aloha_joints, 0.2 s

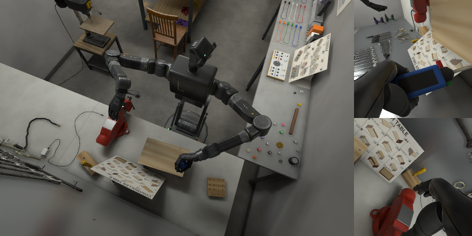R joints 121 73 -94 124 78 -89 46, 400 -329 333, 0 -17 -99, 100 0 0, 96, tips 15 -12 123, 21 105 124, 4 106 125, -13 107 121, -28 104 102. L joints 114 57 -115 105 111 -14 -82, 573 168 313, 88 -10 -46, 10 99 -2, 3, tips 11 -35 122, 21 -60 123, 5 -46 122, -13 -55 120, -28 -55 109. Torso joints 373. Base. Camera 710 220 1380, -37 -17 -91, -41 91 -1
[1.988, 0.994, -2.003, 1.827, 1.941, -0.238, -1.430, 0.03, 0.011, -0.035, 0.122, 0.021, -0.060, 0.123, 0.005, -0.046, 0.122, -0.013, -0.055, 0.120, -0.028, -0.055, 0.109, 2.117, 1.273, -1.643, 2.159, 1.358, -1.549, 0.796, 1.00, 0.015, -0.012, 0.123, 0.021, 0.105, 0.124, 0.004, 0.106, 0.125, -0.013, 0.107, 0.121, -0.028, 0.104, 0.102, 0.373, 0.000, 0.000, 0.000]

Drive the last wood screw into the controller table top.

[1.952, 0.997, -1.997, 1.827, 1.948, -0.234, -1.461, 0.00, 0.019, -0.069, 0.105, 0.020, -0.044, 0.117, 0.005, -0.042, 0.120, -0.012, -0.052, 0.119, -0.028, -0.055, 0.109, 2.117, 1.270, -1.643, 2.155, 1.359, -1.550, 0.796, 1.00, 0.016, -0.012, 0.123, 0.021, 0.106, 0.124, 0.004, 0.106, 0.125, -0.013, 0.107, 0.122, -0.028, 0.105, 0.102, 0.373, 0.000, 0.000, 0.000]
